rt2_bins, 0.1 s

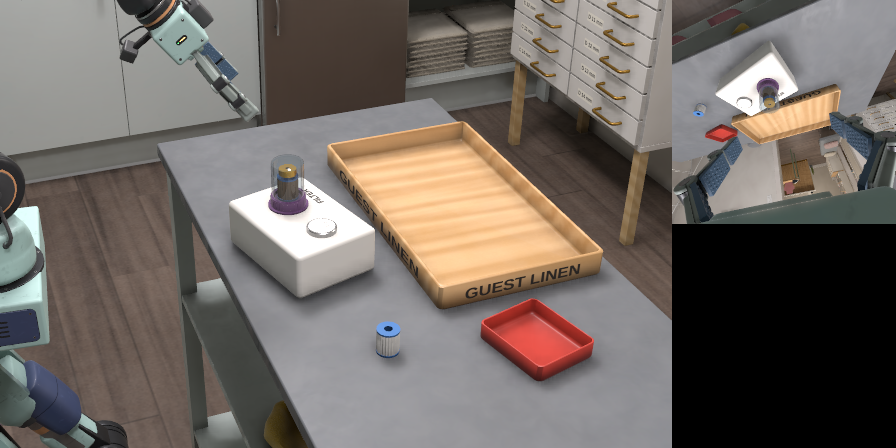R 431 114 271, 61 1 -79, -3 100 -1, 138. Base. Camera 191 -1383 974, 21 82 -53, 97 -25 0

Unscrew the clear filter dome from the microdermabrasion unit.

0 130 126 128 152 135 97 0 128 128 128
